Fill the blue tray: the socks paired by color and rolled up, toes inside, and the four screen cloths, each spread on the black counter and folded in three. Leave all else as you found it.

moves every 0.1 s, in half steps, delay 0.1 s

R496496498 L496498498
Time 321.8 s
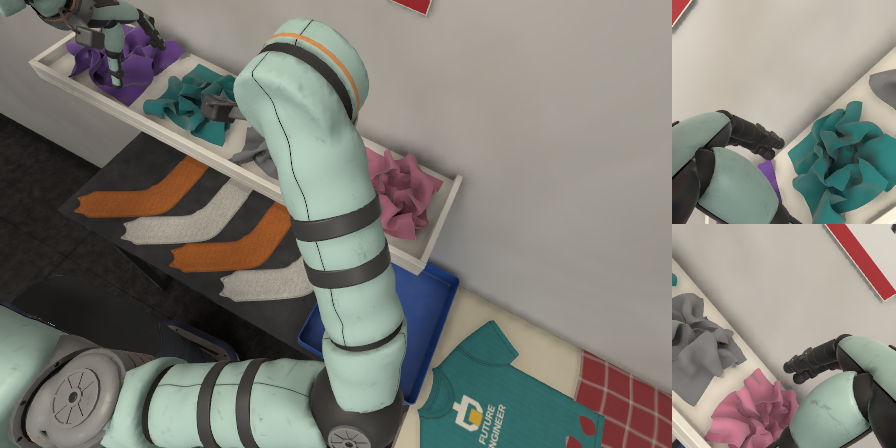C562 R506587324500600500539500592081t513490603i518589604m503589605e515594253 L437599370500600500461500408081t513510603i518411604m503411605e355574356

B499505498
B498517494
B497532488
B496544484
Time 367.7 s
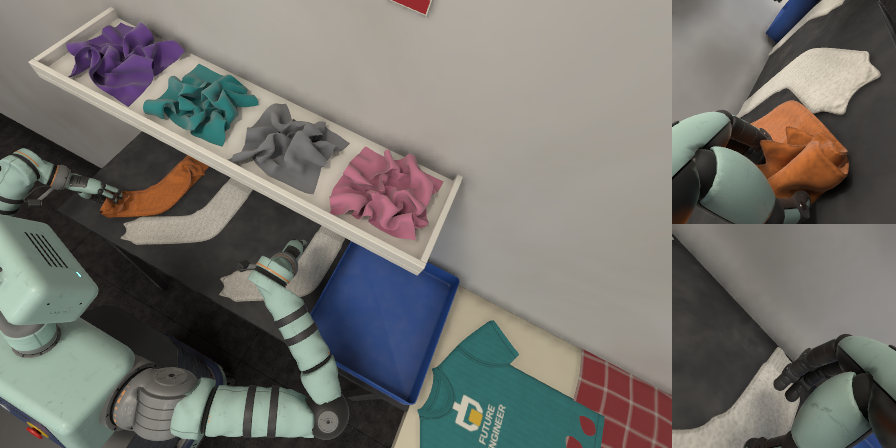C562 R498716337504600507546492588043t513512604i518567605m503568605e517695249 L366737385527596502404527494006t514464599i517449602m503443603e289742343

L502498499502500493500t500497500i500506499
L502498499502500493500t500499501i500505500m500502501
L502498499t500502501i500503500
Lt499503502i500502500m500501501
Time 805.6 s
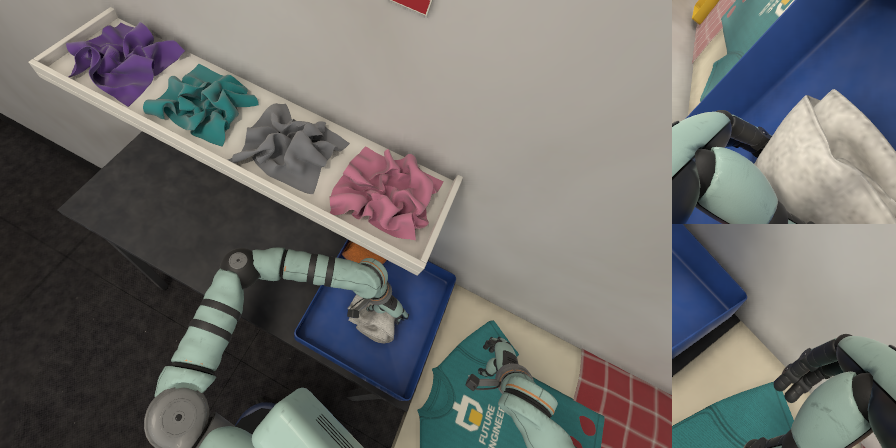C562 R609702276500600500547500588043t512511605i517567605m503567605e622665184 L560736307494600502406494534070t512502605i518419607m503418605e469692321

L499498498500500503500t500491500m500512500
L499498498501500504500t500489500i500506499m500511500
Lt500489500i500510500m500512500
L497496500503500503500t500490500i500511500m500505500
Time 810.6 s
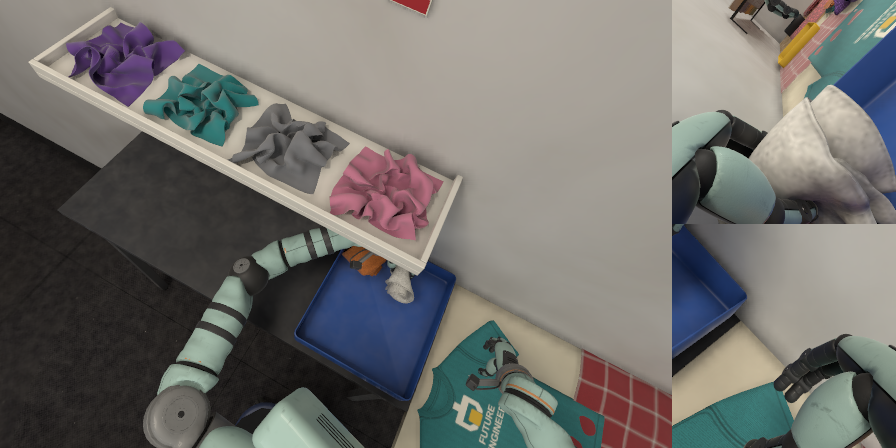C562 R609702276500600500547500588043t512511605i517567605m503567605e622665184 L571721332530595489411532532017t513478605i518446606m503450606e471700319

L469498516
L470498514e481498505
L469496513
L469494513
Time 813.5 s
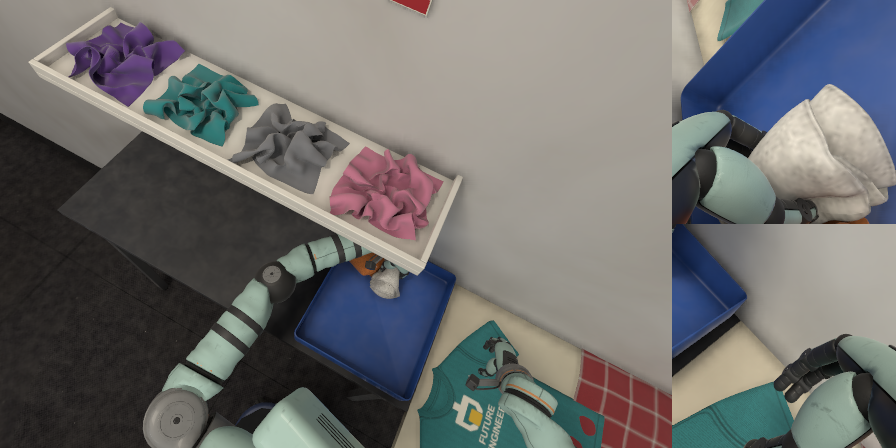C562 R609702276500600500547500588043t512511605i517567605m503567605e622665184 L566733337478597508409477533017t513478605i518446606m503450606e488689312

hold
hold
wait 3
L496496495
hold
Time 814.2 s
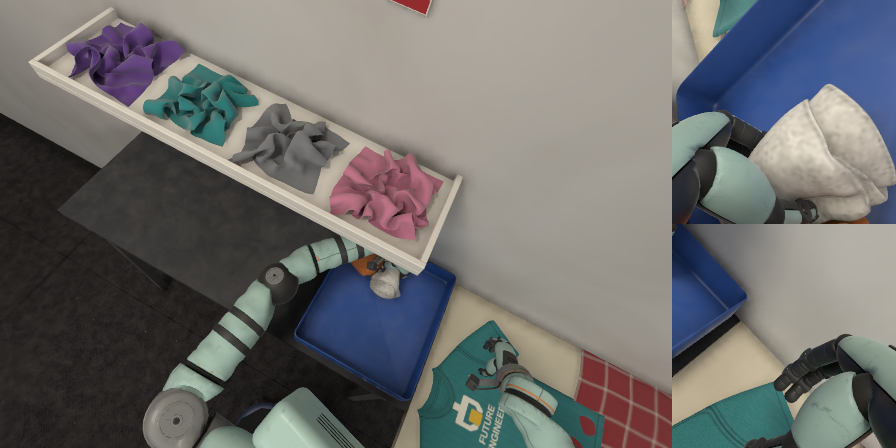C562 R609702276500600500547500588043t512511605i517567605m503567605e622665184 L566734336477597508409475533017t513478605i518446606m503450606e489689312

hold
hold
L499496498498500494500
L502496496495500488500t499498500i500500499m500499500
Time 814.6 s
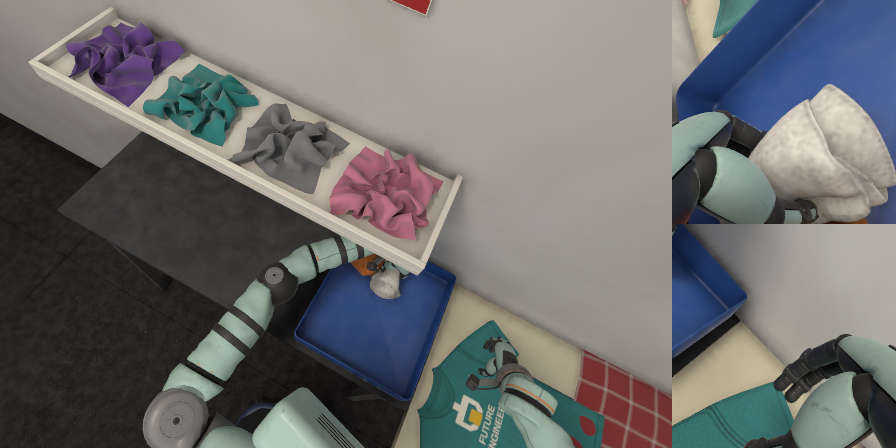C562 R609702276500600500547500588043t512511605i517567605m503567605e622665184 L566733336478597508409476533017t513478605i518446606m503450606e489689312

L503498495496500485500t499504500i500494500m500491500
L502498496496498485500t499499499i500499500m500495499
L502496496496500485500t500504499i500494500m501490499
L503496495494500487500t500500499i500499500m501498499
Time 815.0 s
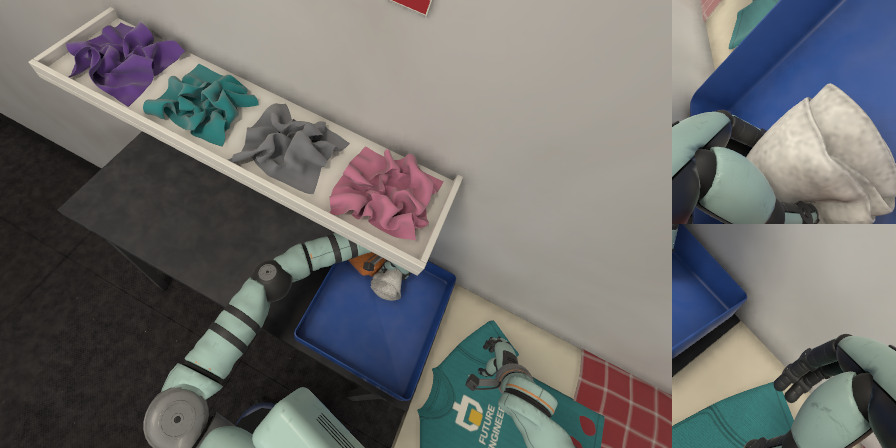C562 R609702276500600500547500588043t512511605i517567605m503567605e622665184 L568733336489599504407488534024t512479605i518443605m503443605e485692314

L503496495495500488500t500506500i500492500m500493500
L505494496497500490500t500503500i500497500m500499500
L505494496496500493500t501509500i500493500m500493500
L505494493496500493500t500502500i500499500m500498500
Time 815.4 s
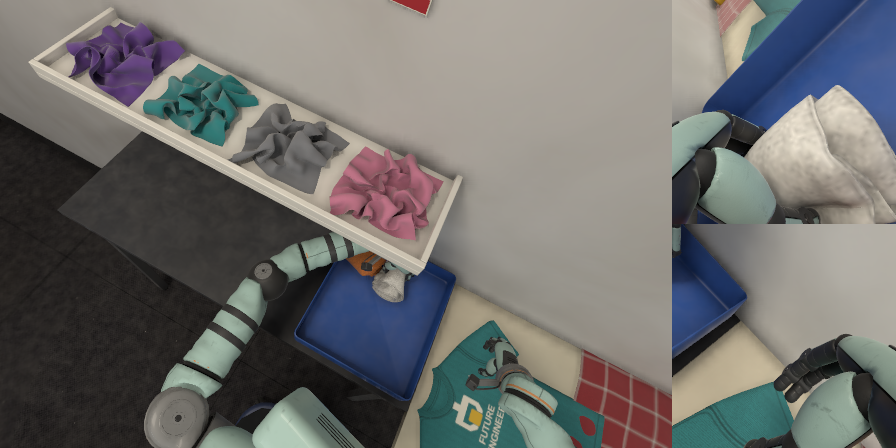C562 R609702276500600500547500588043t512511605i517567605m503567605e622665184 L569733335496600502406496534034t512484604i518437605m503438605e484693315

L505494493498500491500t500506500i500494500m500493500
L505492496499500493500t500501500i500499500m500498500
L502484496499500496500t500506500i500493500m500493500
L499476496t500501500i500499500m500498500
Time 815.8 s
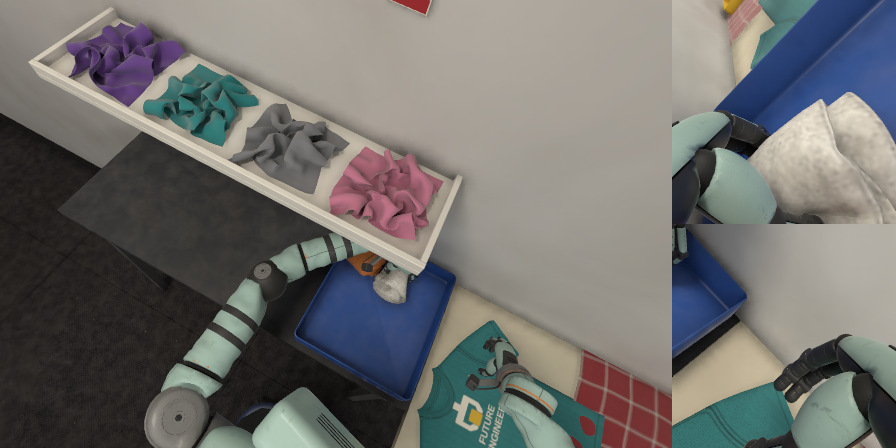C562 R609702276500600500547500588043t512511605i517567605m503567605e622665184 L571732334501600500406501534043t512489604i518433605m504433605e483694315

L497472497t500507500i500493500m500493500
L499470498499500498500t500502500i500498500m500498500e509482495
L497472500t500507500i500493500m500493500e507482496
L496472498t500511500i500490500m500490500
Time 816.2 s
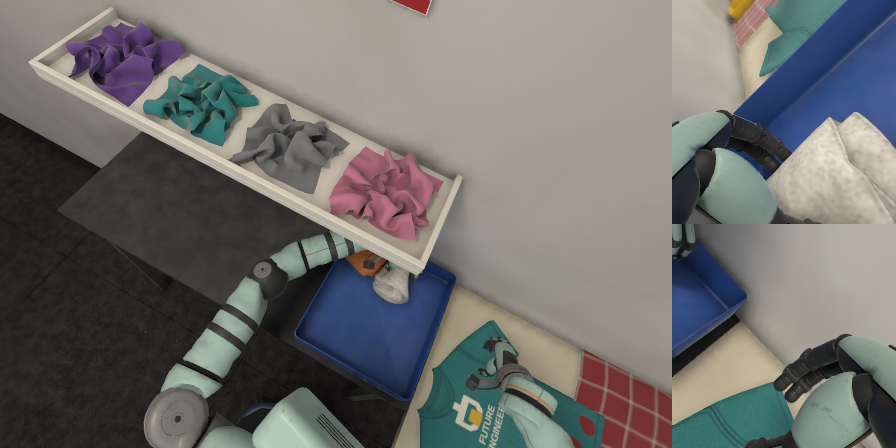C562 R609702276500600500547500588043t512511605i517567605m503567605e622665184 L572727334502600499406502534053t512493605i518428606m503428605e484691315

L491472492500496500500t500512500i500489500m500489500
L487470488500492500500m500492500
L484470487501490502500
L484470487501492502500
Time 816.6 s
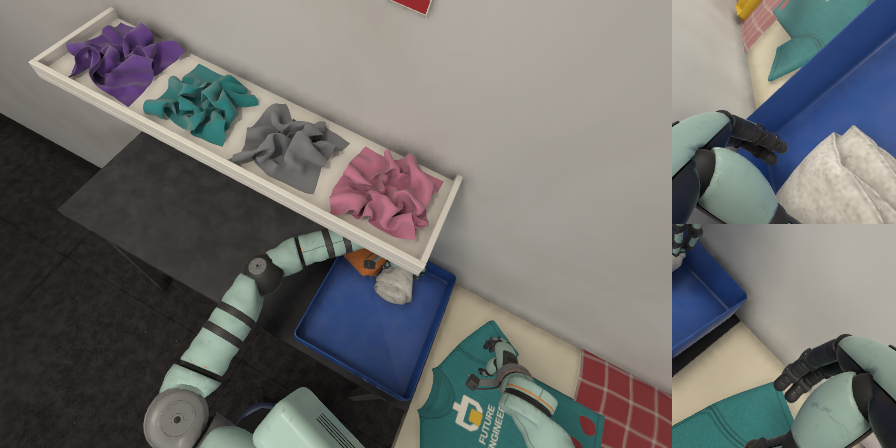C562 R609702276500600500547500588043t512511605i517567605m503567605e622665184 L570720332501600500404501529077t512506605i518416606m503416605e480687317

L484472487500492503500
L481472487500490503500
L472472485500482500500
L459472482500472500500t500499500
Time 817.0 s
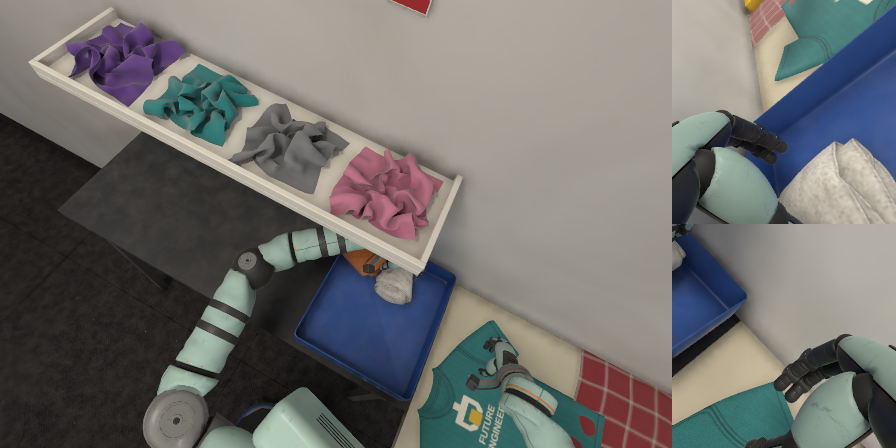C562 R609702276500600500547500588043t512511605i517567605m503567605e622665184 L567715330500600501402500522077t512506605i518416606m503416605e476684318

L452474480500468500500t500495501i499502501m500501500
L452474477499468498500t500498500i500501500
L454476479497470500500t500497501i500502500
L458476481498472501500t500494501i500504500m500502500
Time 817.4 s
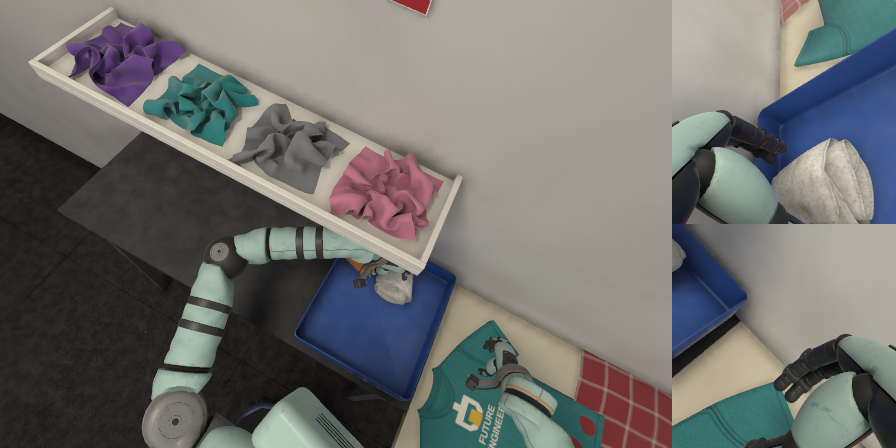C562 R609702276500600500547500588043t512511605i517567605m503567605e622665184 L557710326501600501400501498073t512503605i518417606m503417605e463678322

L471484488498482501500t500490501i500505500m500503500
Lt500491501m500503500
hold
Lt500509498i500489497m500498500
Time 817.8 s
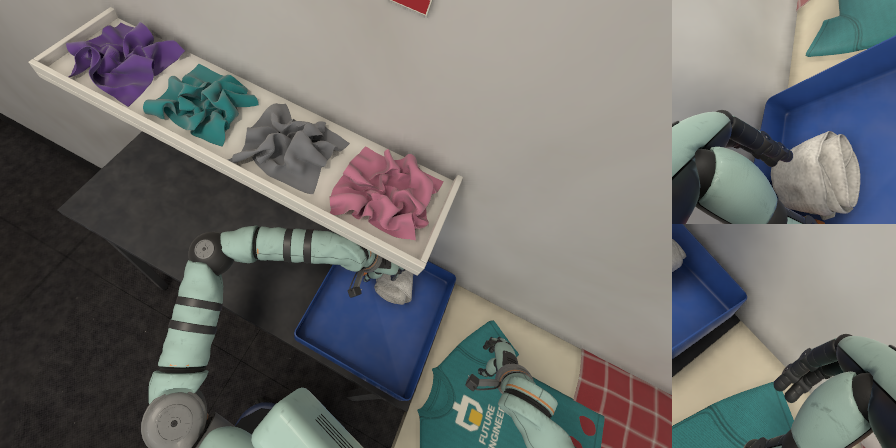C562 R609702276500600500547500588043t512511605i517567605m503567605e622665184 L553708324500600500401500487059t513494606i517427608m503419605e456674322

Li500490497
Li500491497
B499504500
Li500498499 B498514500
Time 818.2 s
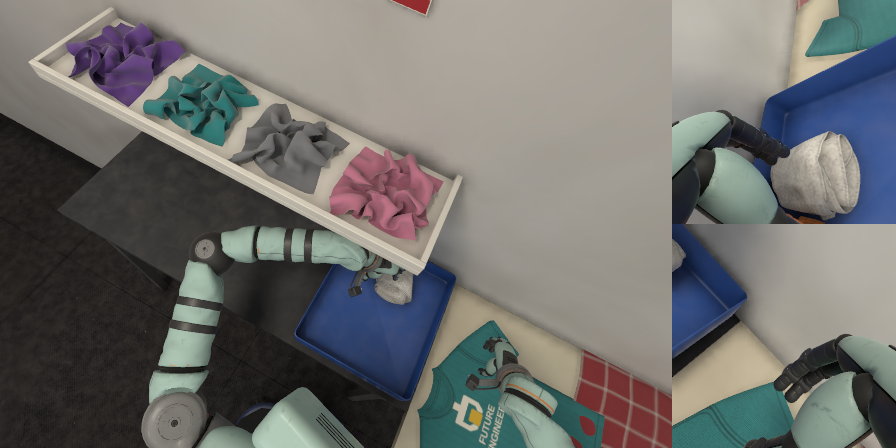C562 R609702276500600500547500588043t512511605i517567605m503567605e622665184 L553708324500600500401500487071t512503604i517421607m503417605e456674322

Li500498499 B496528500
Li500498499 B494541501
Li500498499 B492551501
Li500495498 B491556501
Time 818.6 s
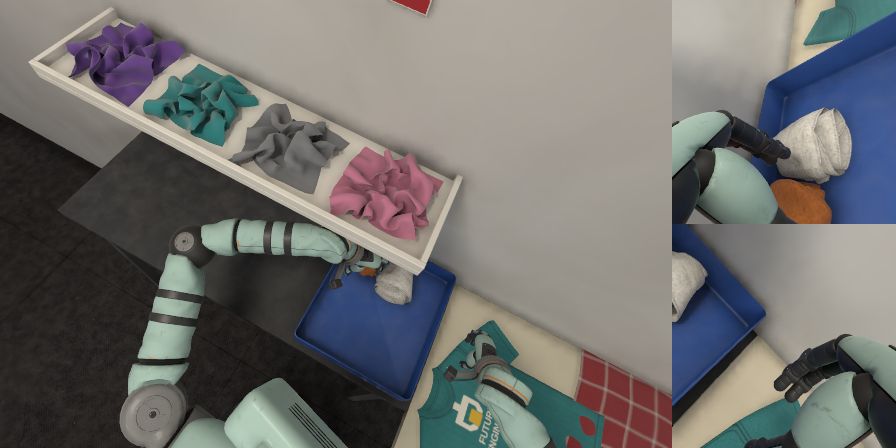C562 R592702282500600500546500589043t512511605i517567605m503567605e606665191 L536708330500600500401500487071t513504604i517423607m503417605e439674328

Li500498499 B491556501
Li501495498 B492551501
Li500498499 B494543500
Li501494498 B496531500
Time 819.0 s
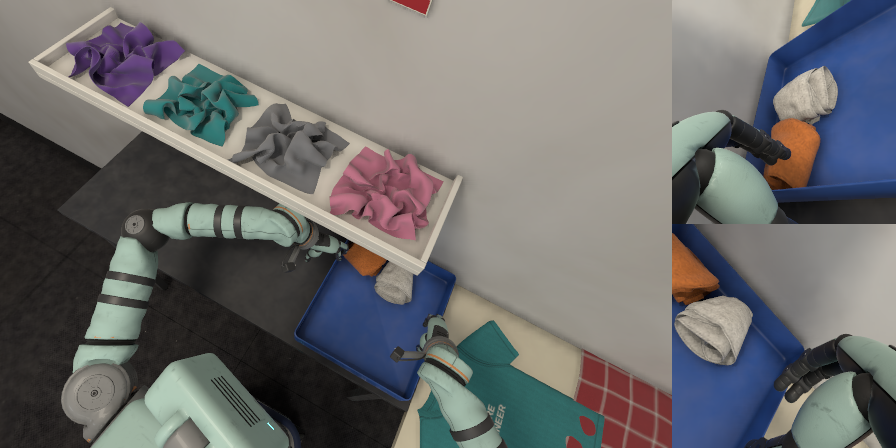C562 R572701289501600500546500589043t512511605i517567605m503567605e589665196 L515708337500600500401500487071t513504604i517423607m503417605e422674333

Li500498499 B497516501
Li500495498
Li500498499
Li500495498
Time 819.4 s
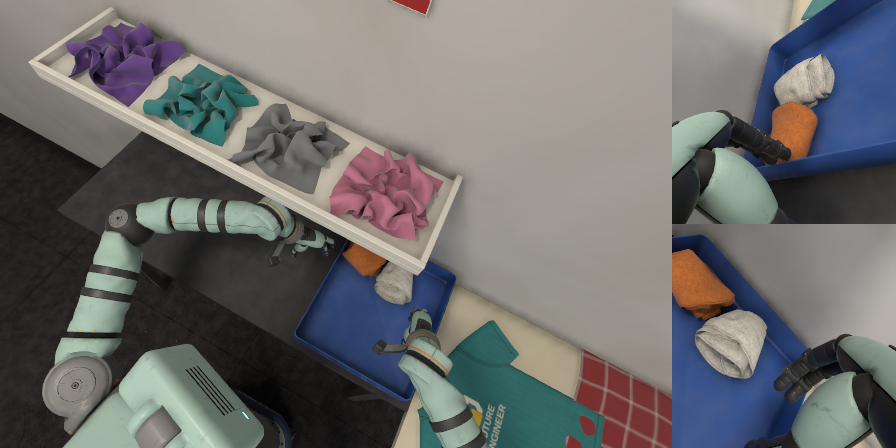C562 R567702290500600500546500589043t512511605i517567605m503567605e580665199 L510708338500600500401500487071t513504604i517422607m503417605e414674336

Li500498499
Li500495498
Li500498499
Li501494498
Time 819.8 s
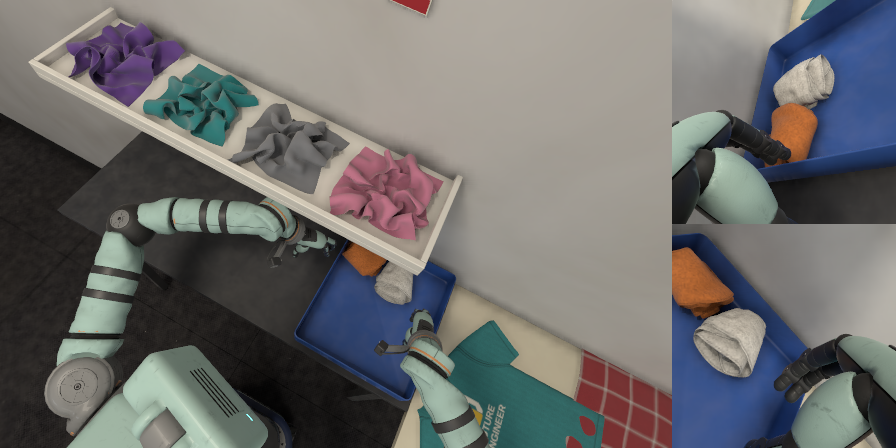C562 R566702291500600500546500589043t512511605i517567605m503567605e581665199 L510708339500600500401500487071t513504604i517423607m503417605e414674336

Li500498499
Li501494498
Lt500499500i500493498
R491490495t500499500i500502500m500502500 L487492490500492500500t500498500i500495498m500502500
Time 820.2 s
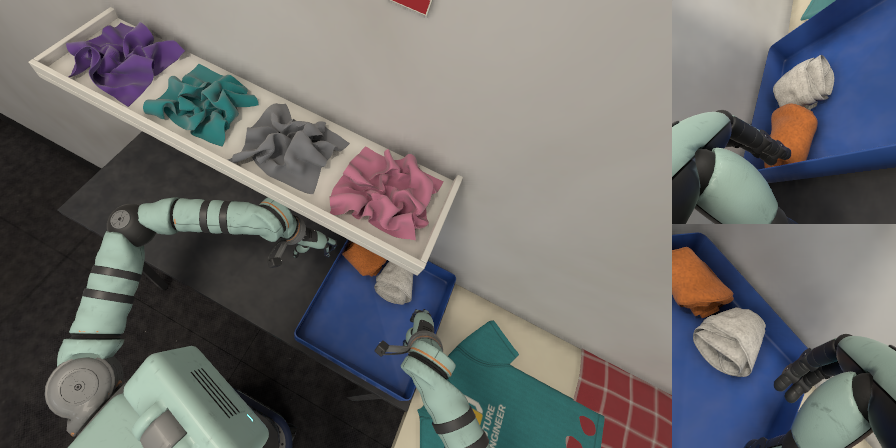C562 R567702290500600500546500589043t512511605i517567605m503567605e581665199 L510708338500600500401500487071t513504604i517422607m503417605e414674336

R484484490t501500500i500501500m500501500 L471484478500480500500i500496498
R477478485t500498500i500503500m500503500 L461478470500474500500t500497500i500497498m500504500
R474476485t500499500i501500500m501500500 L460476468500472500500t500497500i500497498m500504500
R476476487t500497500i500503500m500503500 L461478470500472500500t500496500i500503498m500505500
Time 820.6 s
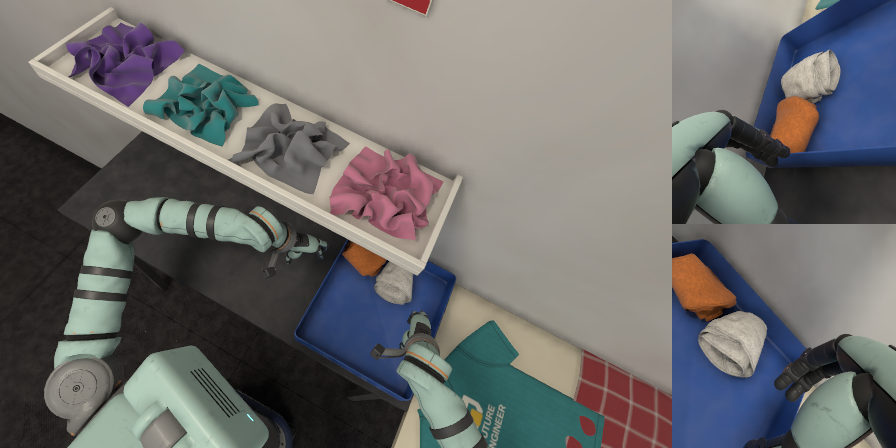C562 R563699288500600500546500589045t513511605i517568605m503569605e580664198 L504705334500600500404500472068t513501604i517421607m503420605e409670335

R478478487t500499500i500500501m500501500 L461478470500472500500t500496501i500495499m500501500
R478478487t500496500i500504500m500504500 L461478470500472500500t500492501i500498500m500502500
R477478485t500499500i500501500m500501500 L461478470498472501500t500497500i501496499m500503500
R476470487t500498500i500502500m500502500 L466464469498474501500t500498500i500506499m500504500
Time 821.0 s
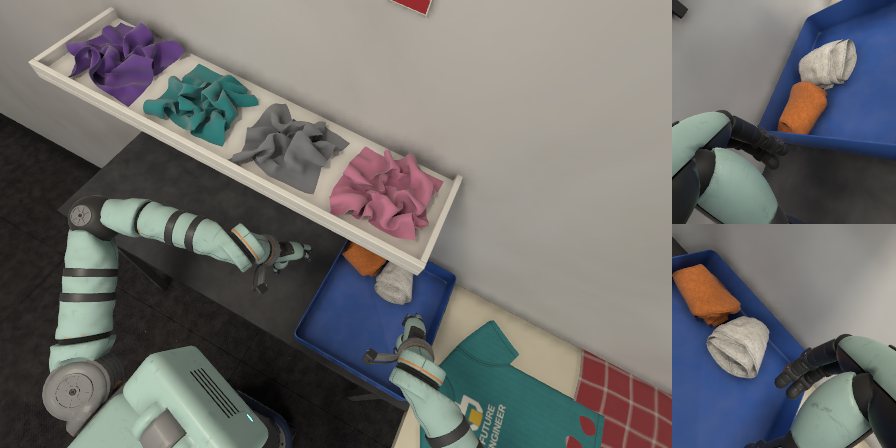C562 R559695286500600500546500589050t512508605i518571606m504571605e580663198 L496701327501600500412501452062t513495605i517418606m503423605e403662333

R475456489500496500500 L473446471500476500500t500500499i500508499m500504500
R475448492500494500500 L478434474500478500500t500501500i500503500m500501500
R475446492500494500500m500499500 L479432476498478501500t500495500i500498500m500502500
R475446492500494500500i500499500m500499500 L478432474498478501500t500498500i500501500
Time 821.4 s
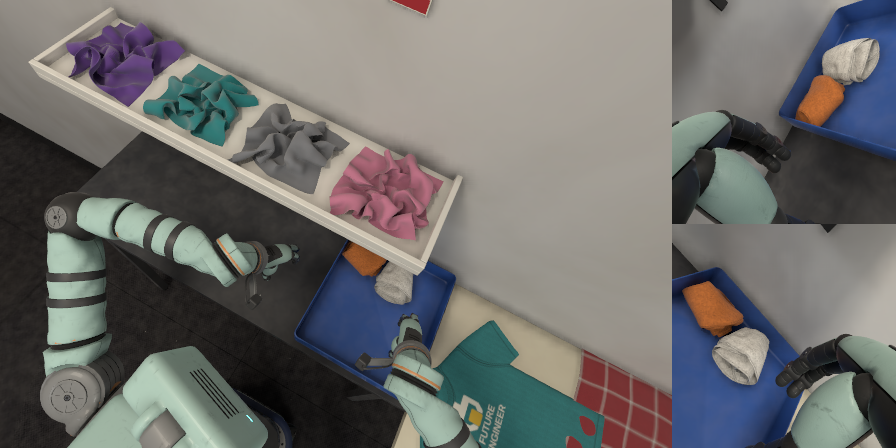C562 R554685284500600500544500590052t512507605i518572606m504572605e579661198 L491689321501600500423501437057t513495605i517424606m504427605e400652328

R475446492500494500500i500501500 L480432473501478502500i500502500m500502500
R475446492t500502500i500500499 L480432473501478502500m500502500
R475446492500496500500t501506500i500497500m500498500 L478432474500478500500i500503500
R479460494500494500500t500502500i500499500m500499500 L482450481500484500500
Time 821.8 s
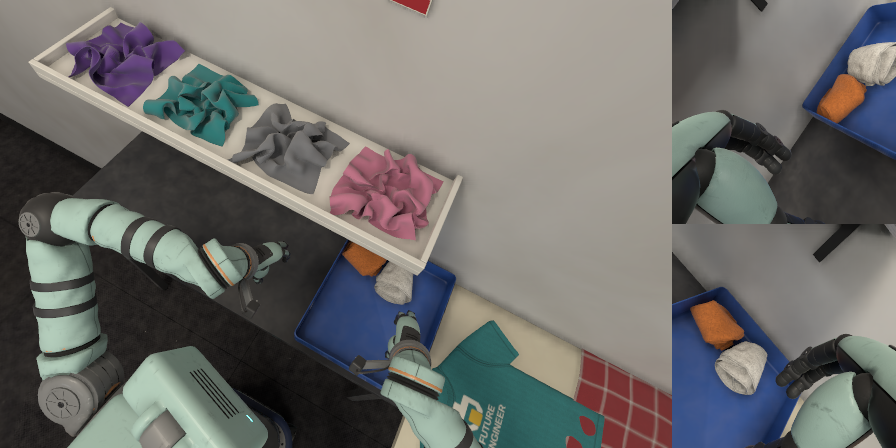C562 R548673282500600500540500592050t513509605i518571605m504571605e578656202 L486673315500600500436500423053t513492605i517426606m504429605e399638319

R489482496t500499500i500499500 L492476491
Rm500501500 Li500502500
R500498500t500498500 Lt500496500i500501500m500501500
Lt500499500m500500499
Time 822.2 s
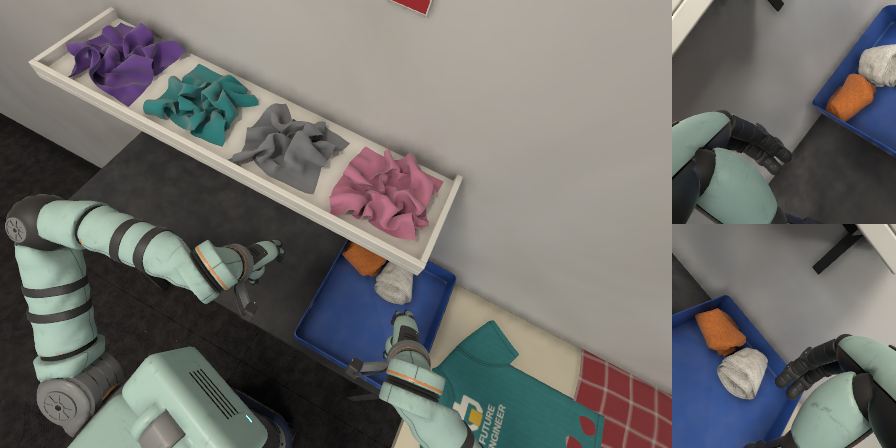C562 R547671282500600500538500592050t513508605i518570605m504571605e577655203 L485671314500600500439500421051t513492605i517428606m504429605e399637318

Lt500498500m500501500
Lt500501500i500501500m500499500
R496496498
R496496498
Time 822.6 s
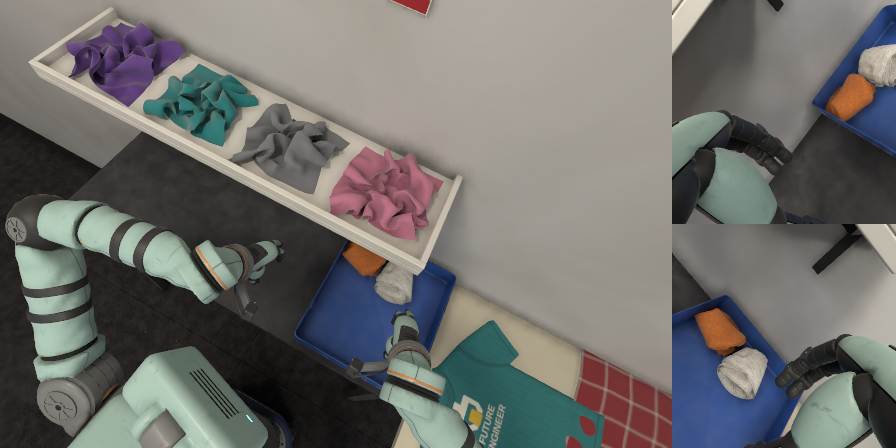C562 R547671281500600500538500592050t513508605i518570605m504571605e577655203 L485671314500600500438500421050t513491605i517429606m504429605e399636318

hold
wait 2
R497490497 L496490495
R496476495e497480500 L495476494e498478491
R495460494e495462497 L495462494502498499500e494458484
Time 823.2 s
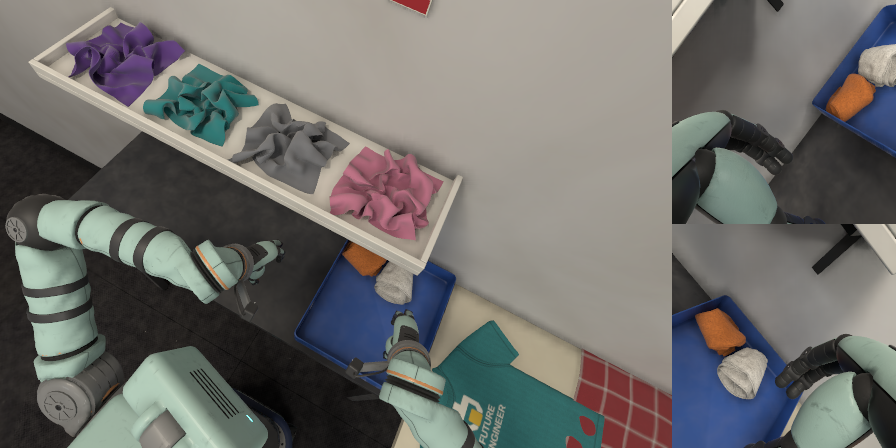C562 R547670281500600500538500592050t513508605i518570605m504571605e577654203 L485670314500600500438500421050t513491605i517429606m504429605e399634317

R494446492502500499500e493452495 L494448492e496448483
R495442494e493452498 L495442494e497450484
R496448498e492452499 L497448500e498454486
R498460501e493458498 L500462503e498462491
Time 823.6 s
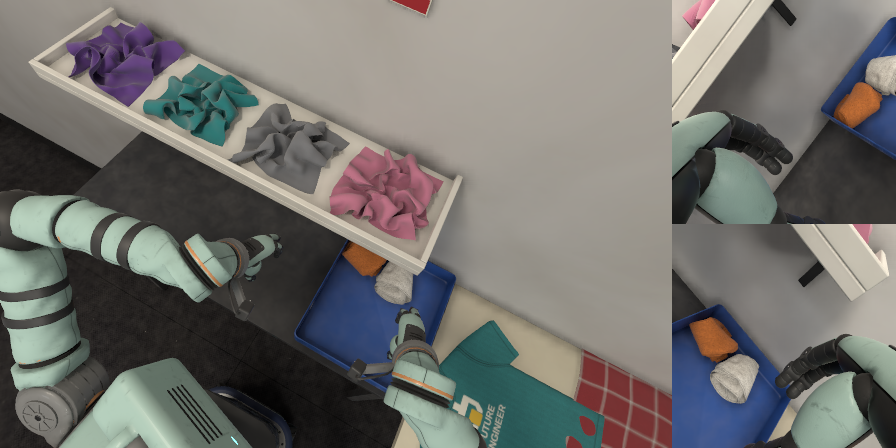C562 R546659280501600501538499592050t513508605i518570605m504571605e576645201 L485659313501600501439501421050t513491605i517429606m504429605e398625313

R500464503e495462497 L500466503e499464493
R498462501e495460497 L498462501e498462491
R497460500e495460497 L497460500e498460491
R499460498e495460497 L497460497e499460493
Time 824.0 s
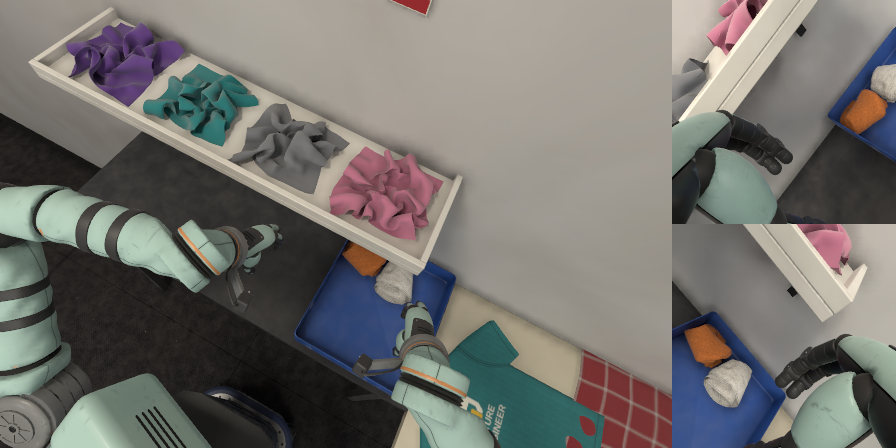C562 R547650281500600501538499592050t513508605i518570605m504571605e574633200 L485650313500600501439501421050t513491605i517429606m504429605e397613309

R497462500e495458497 L499460498e501462492
R498464501e496462501 L500466503e500466494
R500474503498500501500e497466500 L500476506498500501500e502470499
R501488504e498478501 L501488504e503482500
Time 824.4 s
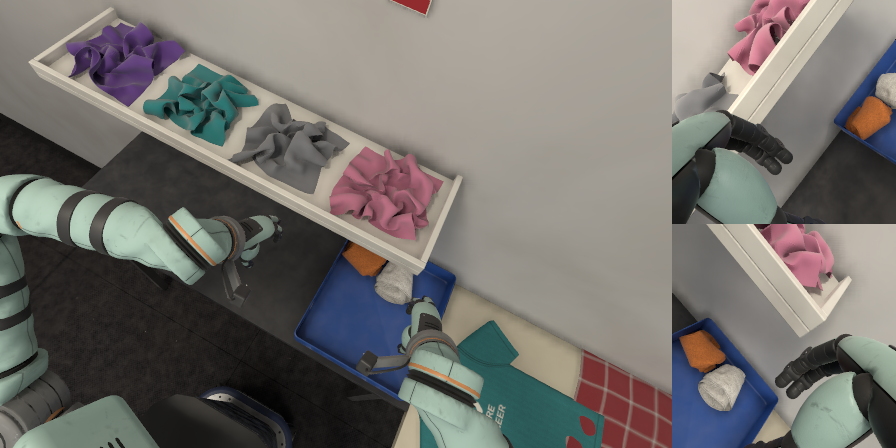C562 R547642281500600501538499592050t513508605i518570605m504571605e573625199 L485642314500600501439501421050t513491605i517429606m504429605e397605308

R500498503 L498498501e501496502
hold
hold
hold
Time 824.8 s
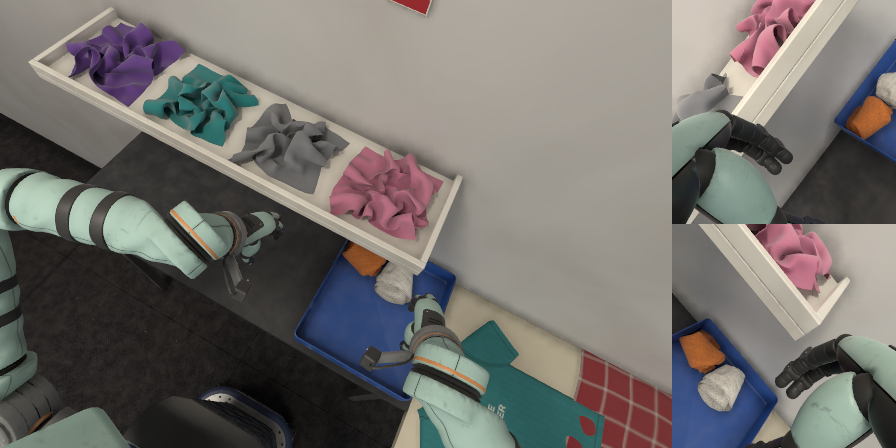C562 R547642281500600500538500592050t513508605i518570605m504571605e573624199 L485642314500600500439500421050t513491605i517429606m504429605e397605308

R496468501503498497500m500499500 L503468497503502497500i500499500m500501500
R497442505506494498500i500499500m500499500 L510442499505504496500t500498500i500500499
R498434507506494498500t500505500i500497500m500498500 L511436501505504496500t500493500i500503500m500502500
R499436508506494498500t500502500i500499500 L511436501505502496500t499500500i500499500m500501500
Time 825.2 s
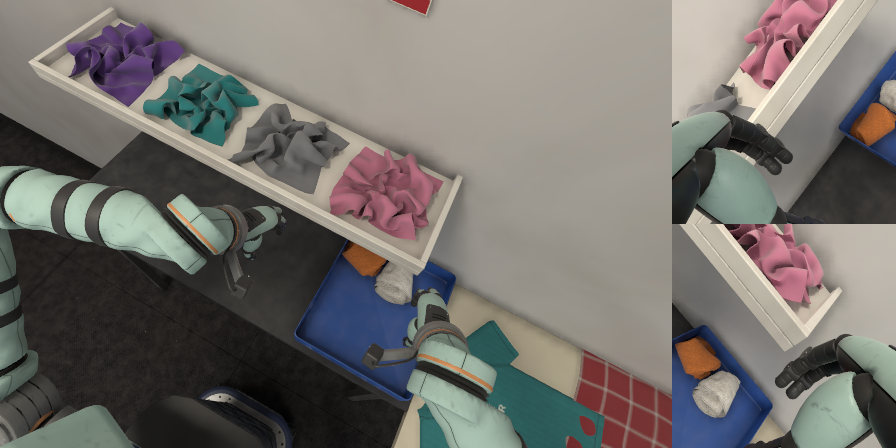C562 R547636283501600502536498593050t513508605i518570605m504570605e572622200 L487636315501600502438502422049t513491605i517429606m504429605e398603307

R499436508507492496500t500504500i500497500 L511436501505502496500t500496500i500502500m500502500
R501438510507492496500t500500499i500499500 L515438503506504495500t500502500m500501500
R504452523504492499500t500499500i500500501 L523450512505504496500
R508464535502492499500t500500499i500499500 L532464523502504496500t500501500i500502500m500501500
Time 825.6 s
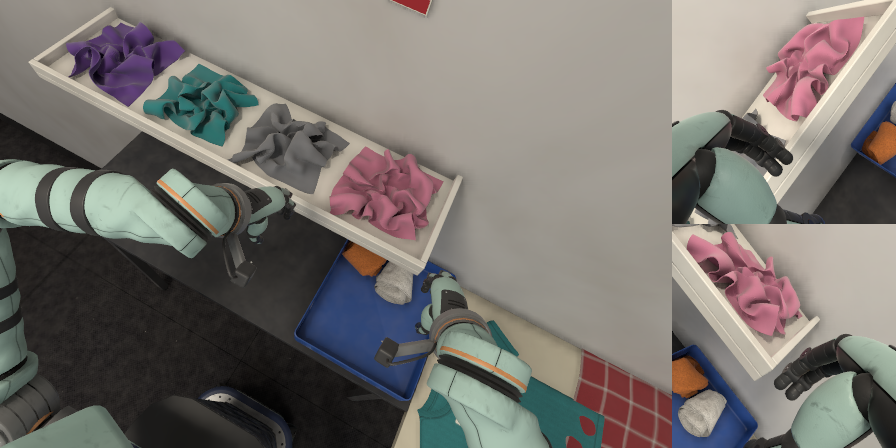C562 R548623285502600506531493595044t513511605i518568605m504569605e570619204 L490623315504600505436506423044t513488605i517431605m504431605e401600304

R512472542502494499500t500500501i500499500m500499500 L537472529500504497500
R512472542503494497500i500500499 L539472530502504499500i501500500
R511470541503492497500i500500499m500498500 L539472527503504497500i500501500m500501500
R510470536504492499500t500501500i500501500 L535472523503504497500
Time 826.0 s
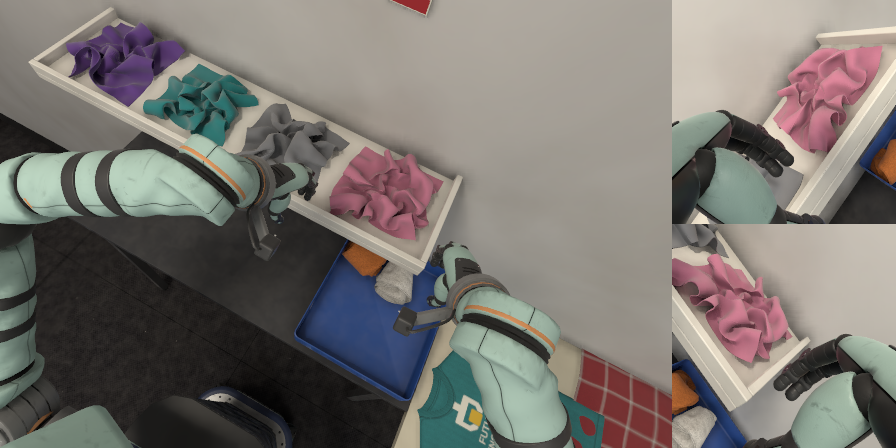C562 R551616295502600507525492597044t513511605i518567605m504568605e567617215 L500616323505600505434507426044t513489605i518432605m504432605e413600303

R504480520i500500501m500499500 L517482511i500501500
R498492504502500499500i500500501 L503492500
hold
L496496498
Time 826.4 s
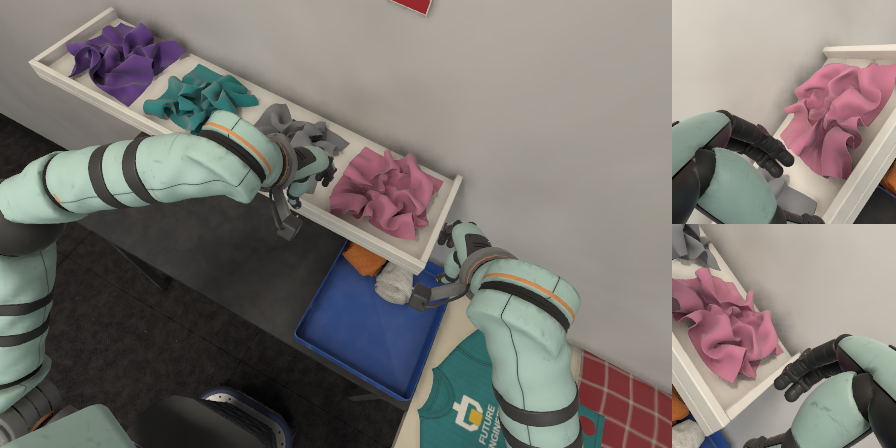C562 R553613299502600509522491597043t513512605i518568606m504567605e565616218 L504613325506600506433508427044t513489605i518433605m504433605e417601302

R497500503t500501500i500499500 L498500501502502499500
R497512524500496500500m500499500 L513512512500504500500t500496500i500503500m500502500
R495526546497494500500 L526526525498506501500t500498500i500502500
R494534558496494501500t500505499i500497499m500498499 L534534531497508503500t500497500i500502500
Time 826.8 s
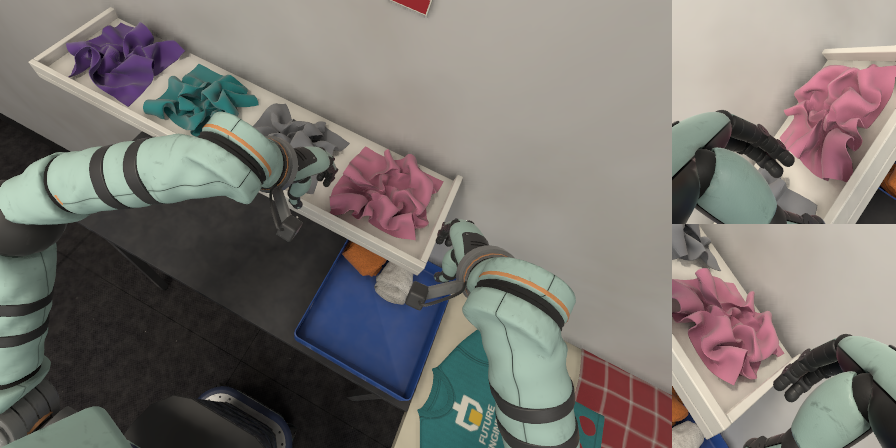C562 R552614301502600509521491597042t513512605i518567606m504567605e565617219 L505614326506600506432509428043t513488605i518433605m504433605e418602303

R492532559497492500500t500502500i500498500m500498500 L534534531498508501500t500493499i500505499m500503499
R492532556500492500500t500504500i500497500 L532532528498506501500t500498500i500502500m500501500
R491530549500492500500t500499500i500499500 L528532524498506501500t500501500i500499500
R493530529 L519532516t500503500i500498500
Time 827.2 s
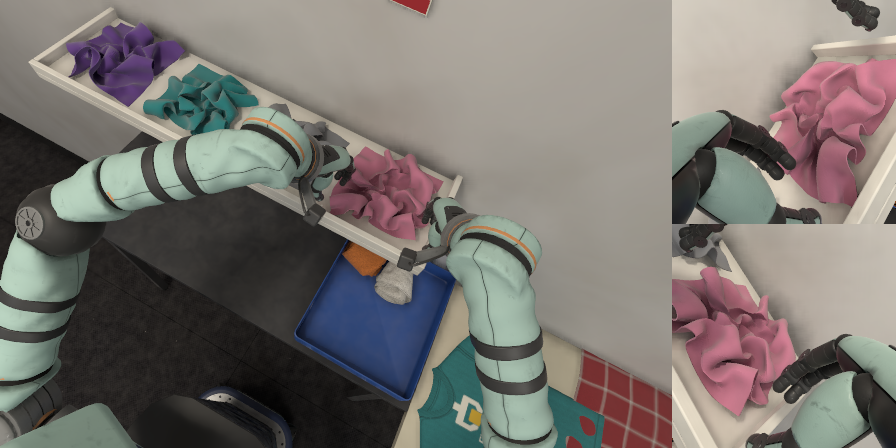C562 R551622315501600506516494599037t513515605i518565605m504565605e563621230 L513622333504600503427505431034t513483604i518438605m504436605e426608305

R495532509500500500500i500501500 L508532506500502500500
R496532501497500500500i500501500 L503532500
R496530501 L503532500
R495532504 L503532503
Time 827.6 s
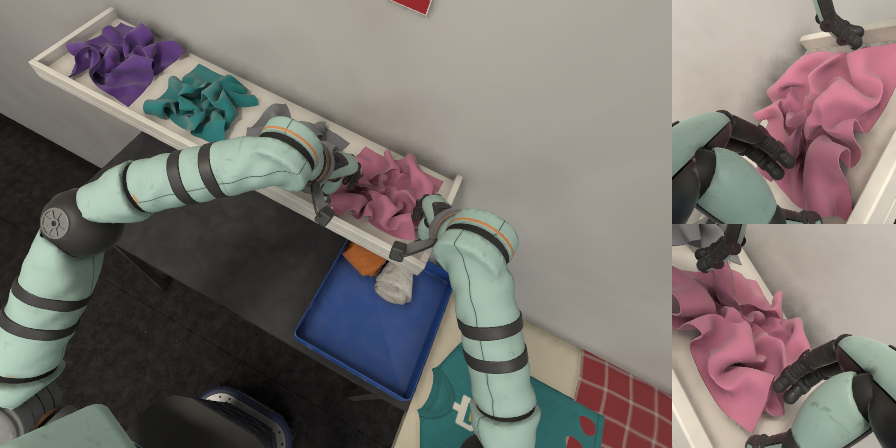C562 R551631319501600504514496599038t513514604i518565605m504565605e563626232 L517631336503600503426504433038t513486604i518436605m504435605e428613308

R497530505 L503530503498500501500
R497516503 L500518500
hold
R496496495
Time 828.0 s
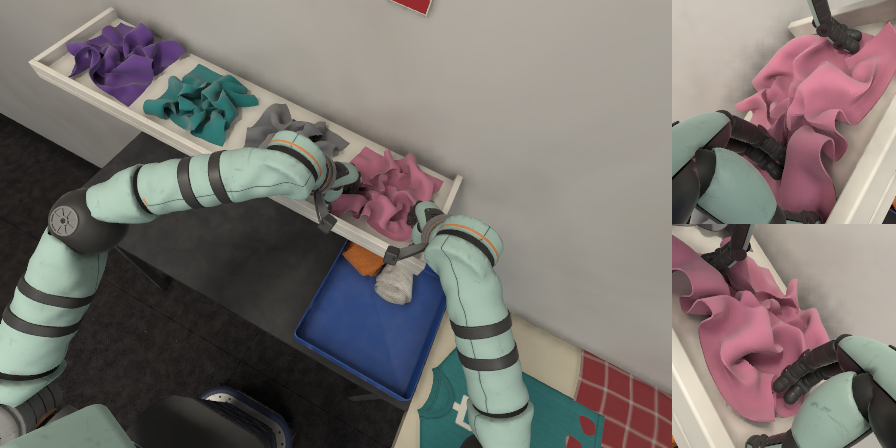C562 R551637320501600504514496599038t513514604i518565605m504565605e565628232 L518637337503600502426503433038t513486604i518436605m504435605e428615309

hold
hold
hold
R494482500t500502500i500499500m500499500
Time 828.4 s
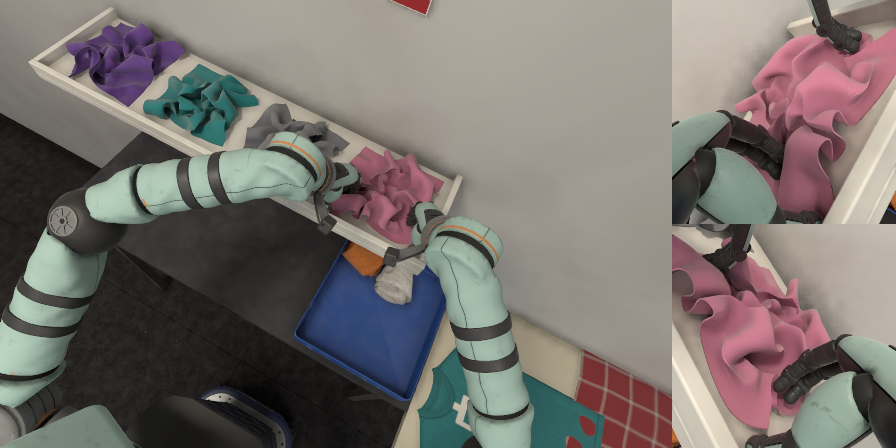C562 R551636320501600504514496599038t513514604i518565605m504565605e565628232 L518637336503600502426504433038t513486604i518436605m504435605e428615309

R489466496t500506499i500496499m500498499
R482474497t500502500i500499500m500499500
R480490501t500499500
R487504503t500498501
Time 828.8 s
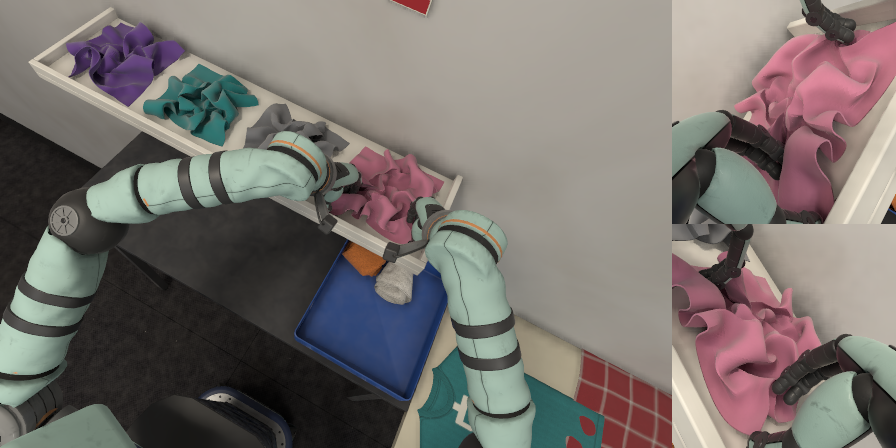C562 R549632320501600504514496599033t513518604i518562605m504563605e563626233 L518637336503600502426503433038t513486604i518436605m504435605e428615309

R496512501
R499516498
R499516498
hold
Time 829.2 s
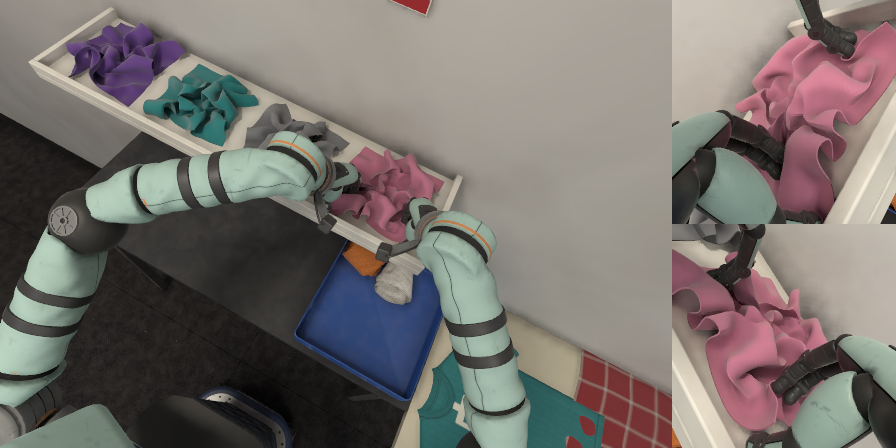C562 R548635321501600504514496599036t513515605i518564605m504564605e564627233 L518637337503600502426503433038t513486604i518436605m504435605e428615309

hold
hold
Rt500502500 Lt500499500
Rt500503499i500499500m500499500 Lt500498500
Rt500508498i500495499m500497499 Lt501489498i500506499m500504499
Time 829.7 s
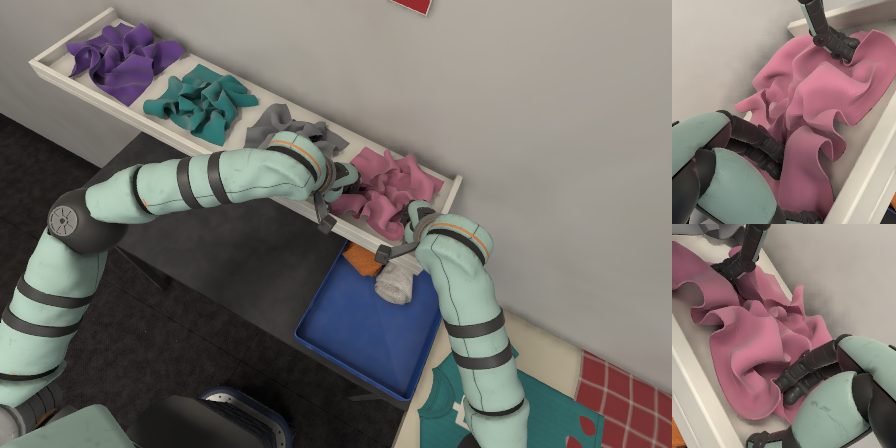C562 R548636321501600504514496599034t513517605i518563605m504564605e564627233 L518637336503600502426504433037t513485604i518436605m504435605e428615309

Rt500503500i500499500m500499500 Lt501481496i500511498m500507498
Rt500506499i500497499m500498499 Lt502479495i499514498m500508498
Rt500499501i500499501m500498501 Lt502478493i499515497m500509498
Rt500503500i500497500m500499500 Lt501487496m500507499
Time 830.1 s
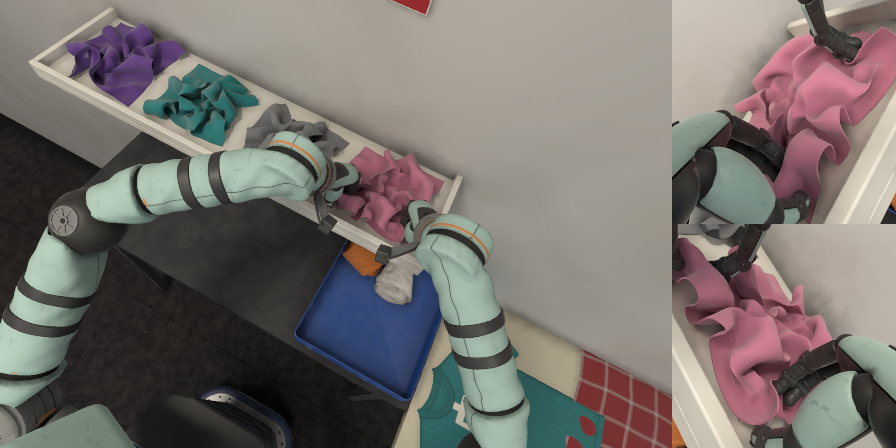C562 R548636321501600504514496599027t513522604i518561605m504562605e564627233 L518637336503600502426504433011t514468601i517447603m504442603e428615309

Rt501510498i500492499m500496500 Lt500497500i500504500m500505500
Rt500501500i500499500m500499500 Lt499502502i500501500m500502501
Rt501509498i500494499m500496499 Lt499504502i501500500m500500501
Rt501515495i500490497m500493498 Lt498510504i501495502m500497502
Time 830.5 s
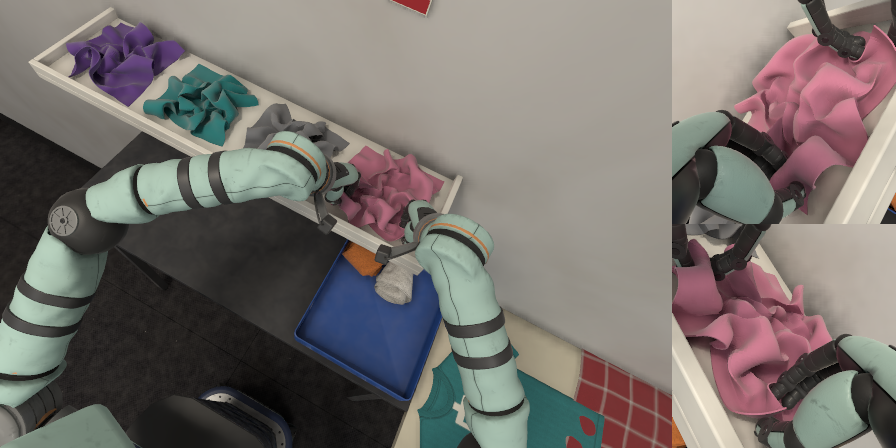C562 R548636321501600504514496599018t513527603i518556605m504559605e564627233 L518637336503600502426504433003t514464601i517450603m504448604e428615309

Rt502525489i499483494m500490497 Lt499511503i501495502m500499501
Rt502521490i499485494m500491497 Lt499507503i500495502m500498501
Rt502514493i500489496m500493498 Li500500501m500501501
Rt502511495i500489496 Lt501491498i499505499m500502500
